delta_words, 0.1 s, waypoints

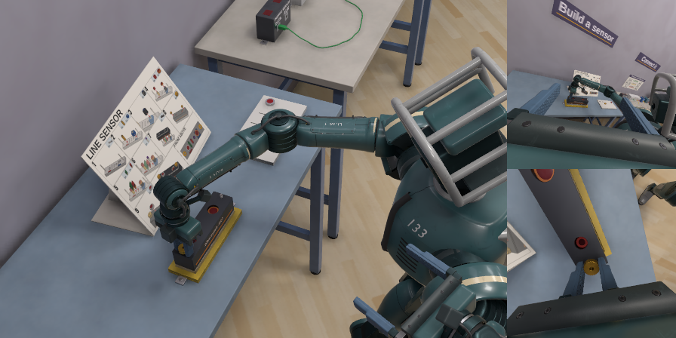R -245 1295 977, 1 100 1, 79 0 -61, 26. L 159 857 575, -65 7 76, 73 -20 65, 110. Base. Camera 1388, -4 72 69, 100 6 0

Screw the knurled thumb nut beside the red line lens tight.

R down 1 away 1 tipaway 0 close 26 L right 0 B500500500
